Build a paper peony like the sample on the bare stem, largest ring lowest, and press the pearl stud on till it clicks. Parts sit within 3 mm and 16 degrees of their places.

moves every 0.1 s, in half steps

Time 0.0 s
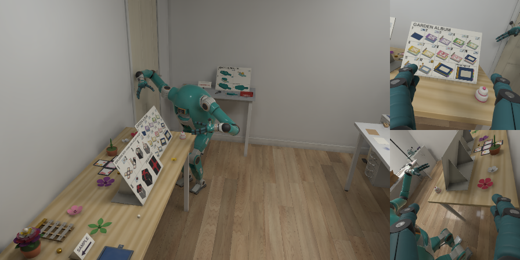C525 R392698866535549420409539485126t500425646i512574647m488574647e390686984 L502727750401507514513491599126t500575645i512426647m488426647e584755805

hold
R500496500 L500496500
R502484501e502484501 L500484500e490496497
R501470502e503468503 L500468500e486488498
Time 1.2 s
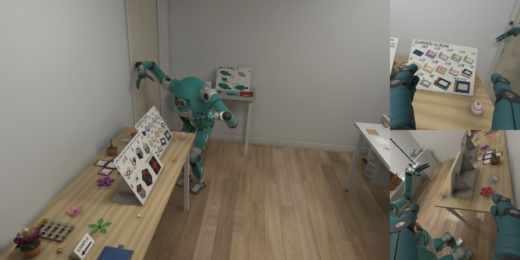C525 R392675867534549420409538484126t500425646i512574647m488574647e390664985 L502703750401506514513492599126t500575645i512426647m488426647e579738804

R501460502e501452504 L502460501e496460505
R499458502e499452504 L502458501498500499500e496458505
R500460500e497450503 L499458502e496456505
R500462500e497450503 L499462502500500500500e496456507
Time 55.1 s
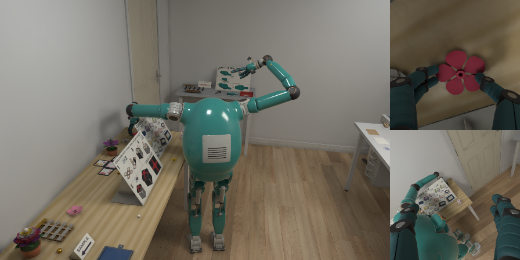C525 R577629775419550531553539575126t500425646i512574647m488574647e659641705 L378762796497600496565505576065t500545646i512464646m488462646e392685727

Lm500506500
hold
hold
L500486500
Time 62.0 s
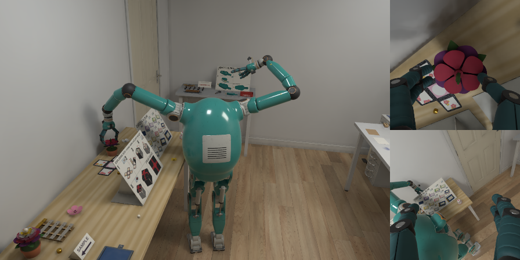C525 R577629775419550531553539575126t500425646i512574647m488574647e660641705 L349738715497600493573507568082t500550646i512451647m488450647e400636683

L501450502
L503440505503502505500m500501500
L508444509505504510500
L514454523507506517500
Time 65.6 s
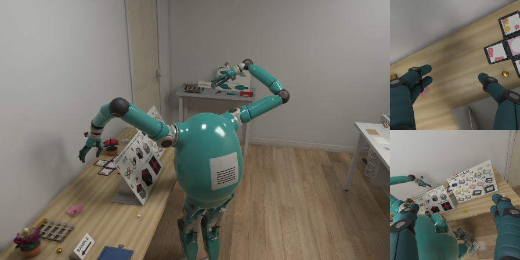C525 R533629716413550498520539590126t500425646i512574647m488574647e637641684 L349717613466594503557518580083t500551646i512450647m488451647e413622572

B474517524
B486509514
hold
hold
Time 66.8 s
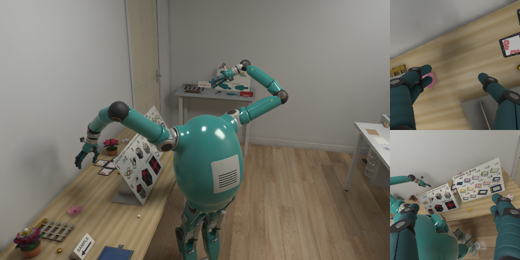C525 R530629711413550495517539590126t500425646i512574647m488574647e634641681 L349717601466594502554518582083t500551646i512450647m488451647e416622558

L517490480502496501500
L530480463502494499500
L525470459505492497500
L515468465505492497500e539496468
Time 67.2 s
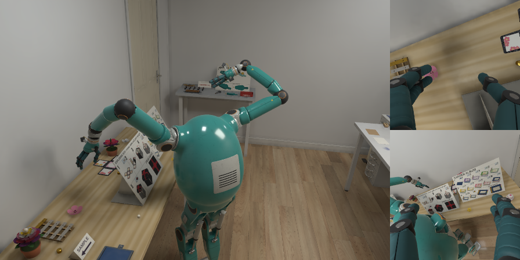C525 R530629711413549495517539590126t500425646i512574647m488574647e634641681 L354712594467594503550515585083t500551646i512450647m488451647e423618555

L508466467503494497500e534516452
L504468468503494497500e526538437
L496472465502492499500e518552434
L489474461502492501500e510560438
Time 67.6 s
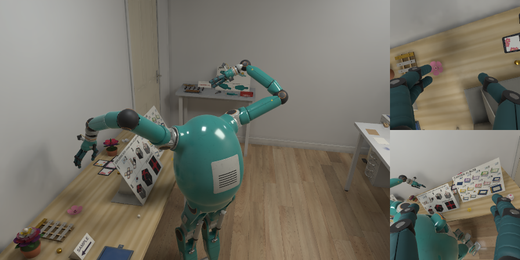C525 R530629711413549495517539590126t500425646i512574647m488574647e634641681 L355705586468595503546513588083t500551646i512450647m488451647e429625543

L487474460502492501500e505572441
L483484459502490501500e501578448
L477502453500490500500e493578460
L476520455500488500500e495534484
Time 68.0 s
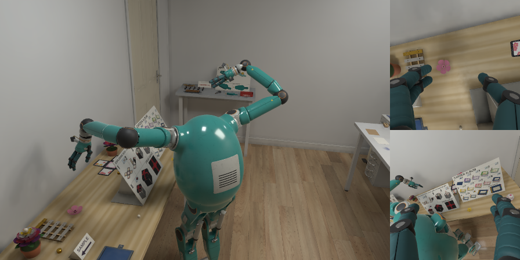C525 R530629711413549495517539590126t500425646i512574647m488574647e634641681 L350704576467594503539511591083t500551646i512450647m488451647e430642531

L478534462500488500500e500482508
L484542464499488502500e500474513
L486546464501488502500
L484564464501486502500
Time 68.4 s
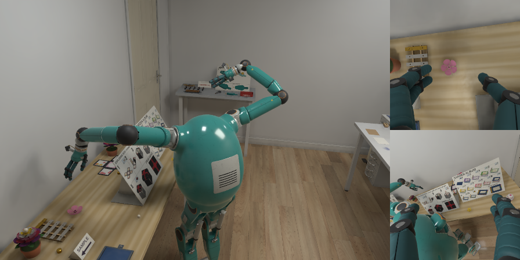C525 R530629711413549495517539590126t500425646i512574647m488574647e634641681 L347714568466594500530511595083t500551646i512450647m488451647e430639533

L484588462501482502500
L489600467499480502500e467510513
L493600475495480503500e459512519
L496592478493482504500e458510523
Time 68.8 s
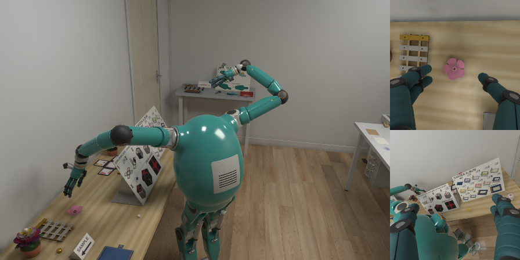C525 R530629711413550495517539590126t500425646i512574647m488574647e634641681 L344736561466594493516513598083t500551646i512450647m488451647e422641536

L500578479495486503500e460510521
L501558484497490503500e470508516
L502540488498494501500e479508513
L502522492
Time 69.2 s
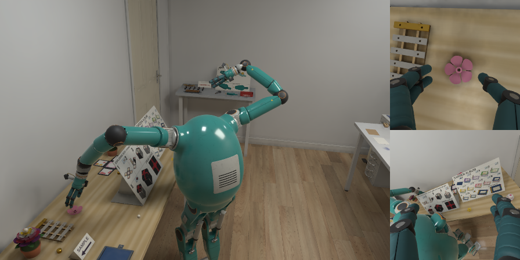C525 R530629711413550495517539590126t500425646i512574647m488574647e634641681 L345748557465593489509516598083t500551646i512450647m488451647e415643540

hold
hold
hold
L496510499500498492500t500497500i500503500m500503500
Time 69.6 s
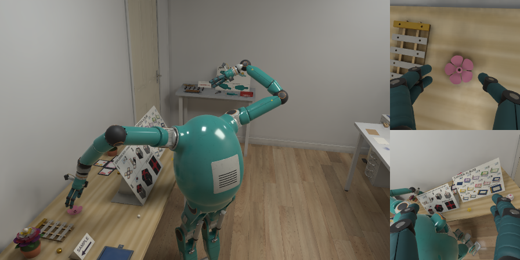C525 R530629711413549495517539590126t500425646i512574647m488574647e633641681 L345748557466593489509515598083t500551646i512450647m488451647e415643540

L490518499503498484500i500502500m500502500
L487524500505500476500t500494500i500504500m500504500
L490526499504500472500t500500499i500501500m500501500
L492526500504500472500t500497500i500503500m500503500
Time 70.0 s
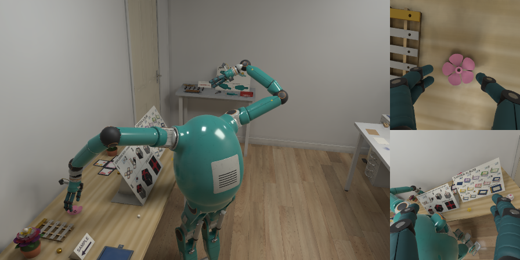C525 R530629711413550495517539590126t500425646i512574647m488574647e633641681 L343754557484598491511511599077t500547645i512453647m488454647e408647544

L494524500506500473500t500499500i500501500m500501500
L496524501505500476500i500502500m500502500
L498524501503500484500t500501500i500501500m500500499
L498522499500500492500t500501500i500500499m500500499
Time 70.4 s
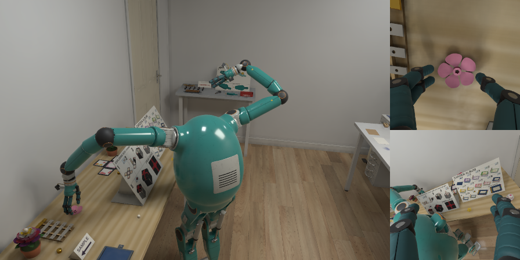C525 R530629711413550495517539590126t500425646i512574647m488574647e633641681 L342759557499600495512506599074t500547646i512455647m488455646e399652552

L499520498i500499500m500499500
L501512498i500499500
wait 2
L500500500
Lt500496500i500504500m500504500
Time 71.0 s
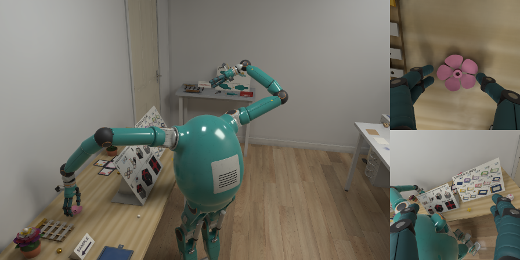C525 R530629711413550495517539590126t500425646i512574647m488574647e633641681 L342761557499600494512506599076t500547646i512454647m488454646e398653554

L501502502t500488500i500512500m500512500
Li500512500m500512500
L499502502t500489500i500512500m500512500
Lt500488500i500512500m500512500
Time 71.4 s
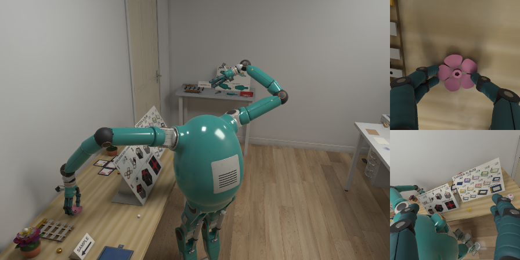C525 R530629711413550495517539590126t500425646i512574647m488574647e633641681 L342762557499600494512506599054t500536646i512465647m488465647e397653554

Lt500492500i500512500m500512500
Lt500498499i500500499m500501499
Lt500495498i500502499m500502499
hold
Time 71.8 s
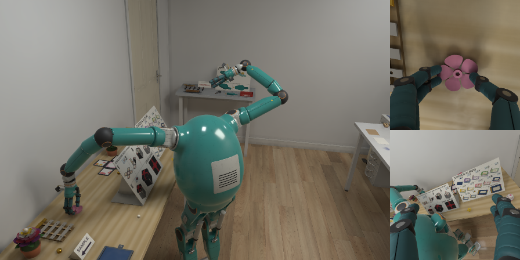C525 R530629711413550495517539590126t500425646i512574647m488574647e633641681 L342761557499600494512506599049t500534646i512468647m488468646e397653554

L500498500
L502478501501498504500e514482490
L501454502499496510500
L504444507497494518500
